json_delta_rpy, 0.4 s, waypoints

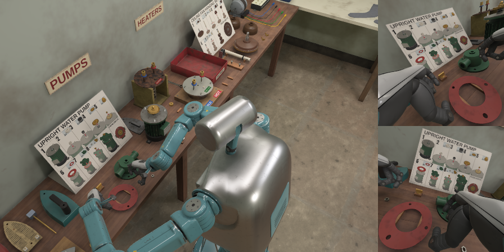R 509 130 71, 10 39 -92, 97 -25 0, 28, tips 16 17 107, 16 77 107, 6 43 75. L 549 286 71, -10 -39 -91, -97 25 0, 28, tips 16 -17 107, 16 -77 107, 6 -44 74. Base. Camera -148 679 1347, 36 -56 -74, -84 -54 0

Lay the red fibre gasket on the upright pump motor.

{"right": {"position": {"x": -1.2, "y": 2.9, "z": -16.0}, "thumb": {"thumb_x": 0.5, "thumb_y": -0.2, "thumb_z": -0.5}, "index": {"index_x": 0.0, "index_y": 0.2, "index_z": 0.0}, "middle": {"middle_x": 0.6, "middle_y": -0.3, "middle_z": -0.5}}, "left": {"position": {"x": -1.5, "y": -1.4, "z": -15.0}, "grip": 0.29, "thumb": {"thumb_x": -0.2, "thumb_y": 0.5, "thumb_z": -0.3}, "index": {"index_x": 0.0, "index_y": -0.1, "index_z": 0.0}, "middle": {"middle_x": 0.0, "middle_y": 0.0, "middle_z": 0.1}}, "base": {"forward": 0.0, "left": -0.1, "turn_left": 0.0}}
